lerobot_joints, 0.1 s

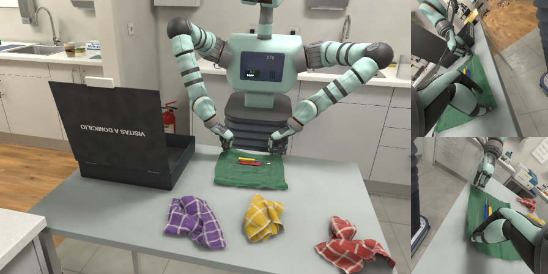R joints 119 41 -145 108 46 17 55, 422 -101 30, -18 0 -98, 34 94 -6, 0, tips 13 33 106, 14 44 106, 5 38 53. L joints 100 58 -119 121 50 -17 48, 394 93 24, 0 0 -100, -34 94 0, 17, tips 12 -19 105, 12 -60 106, 5 -37 62. Torso joints 251. Base. Camera 1502 36 598, -88 -18 -43, -20 98 1
{"right_j1.pos": 118.5, "right_j2.pos": 41.4, "right_j3.pos": -145.4, "right_j4.pos": 108.2, "right_j5.pos": 46.1, "right_j6.pos": 16.8, "right_j7.pos": 55.0, "right_grip.pos": 0, "right_thumb_x.pos": 12.5, "right_thumb_y.pos": 33.0, "right_thumb_z.pos": 105.8, "right_index_x.pos": 13.9, "right_index_y.pos": 43.5, "right_index_z.pos": 105.6, "right_middle_x.pos": 5.1, "right_middle_y.pos": 37.8, "right_middle_z.pos": 52.9, "left_j1.pos": 99.8, "left_j2.pos": 57.8, "left_j3.pos": -119.4, "left_j4.pos": 121.3, "left_j5.pos": 50.3, "left_j6.pos": -17.2, "left_j7.pos": 47.8, "left_grip.pos": 21, "left_thumb_x.pos": 12.2, "left_thumb_y.pos": -19.0, "left_thumb_z.pos": 104.6, "left_index_x.pos": 12.3, "left_index_y.pos": -59.7, "left_index_z.pos": 105.5, "left_middle_x.pos": 5.5, "left_middle_y.pos": -36.7, "left_middle_z.pos": 62.0, "t1.pos": 251.0, "forward.pos": 0.0, "left.pos": 0.0, "turn_left.pos": 0.0}

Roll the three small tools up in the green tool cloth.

{"right_j1.pos": 118.5, "right_j2.pos": 41.3, "right_j3.pos": -145.4, "right_j4.pos": 108.2, "right_j5.pos": 46.1, "right_j6.pos": 16.8, "right_j7.pos": 55.0, "right_grip.pos": 0, "right_thumb_x.pos": 14.6, "right_thumb_y.pos": 53.6, "right_thumb_z.pos": 98.0, "right_index_x.pos": 18.0, "right_index_y.pos": 24.2, "right_index_z.pos": 96.5, "right_middle_x.pos": 5.1, "right_middle_y.pos": 37.8, "right_middle_z.pos": 52.8, "left_j1.pos": 97.7, "left_j2.pos": 57.9, "left_j3.pos": -117.9, "left_j4.pos": 121.2, "left_j5.pos": 48.9, "left_j6.pos": -18.3, "left_j7.pos": 48.4, "left_grip.pos": 20, "left_thumb_x.pos": 12.2, "left_thumb_y.pos": -19.1, "left_thumb_z.pos": 104.6, "left_index_x.pos": 12.1, "left_index_y.pos": -59.8, "left_index_z.pos": 105.5, "left_middle_x.pos": 5.5, "left_middle_y.pos": -36.9, "left_middle_z.pos": 61.9, "t1.pos": 251.0, "forward.pos": -0.2, "left.pos": 0.1, "turn_left.pos": 0.0}
